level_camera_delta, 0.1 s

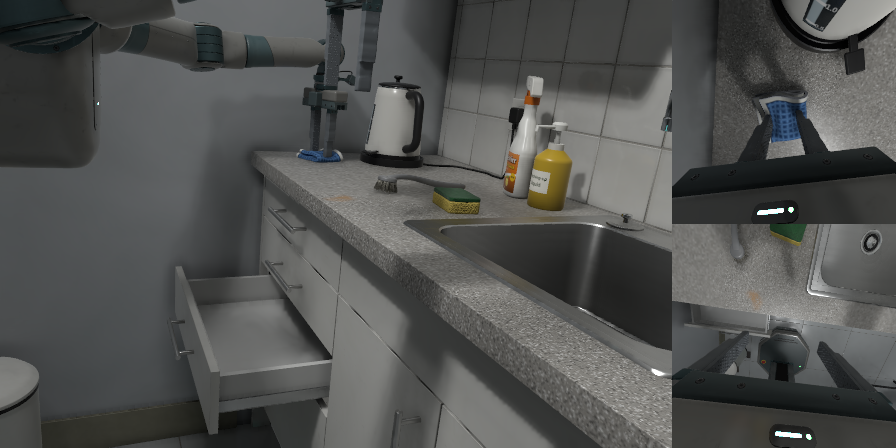R 19 26 983, 0 100 0, 37 0 -93, 128. L -22 232 1550, 0 100 0, 69 0 -73, 44. Camera 1168, 2 27 96, 100 -9 0

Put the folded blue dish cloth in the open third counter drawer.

R500500500500500500500 L500502500500500500490
